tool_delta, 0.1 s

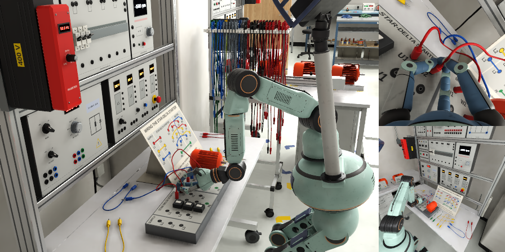R -63 809 1409, -91 37 19, 14 -16 98, 9, tips 0 -16 145, 6 -8 145, 10 5 143. Base. Camera 881, -1 36 93, 100 3 0

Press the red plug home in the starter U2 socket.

R496501495500500499533t500527483i462489465m524476468
